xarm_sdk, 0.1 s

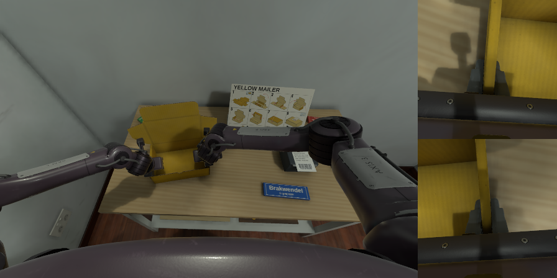R 515 13 34, 43 7 -90, 17 -99 0, 9. L 473 245 21, 41 7 -91, 17 -98 1, 9. Base. Head 0 54. Camera 123 0 719, 58 0 -81, 0 -100 0
right.set_servo_cartesian([514.8, 13.2, 33.5, 179.9, -25.6, 9.9])
right.set_gripper_position(72)
left.set_servo_cartesian([472.6, 244.7, 21.3, 179.6, -24.2, 10.2])
left.set_gripper_position(72)
base.move(0.0, 0.0, 0.0)
head.move(0.1, 54.4)

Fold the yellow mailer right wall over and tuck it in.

right.set_servo_cartesian([515.5, 12.4, 17.0, 180.1, -25.4, 9.9])
right.set_gripper_position(64)
left.set_servo_cartesian([471.2, 246.5, 9.0, 179.7, -25.1, 10.1])
left.set_gripper_position(62)
base.move(0.0, -0.2, 0.0)
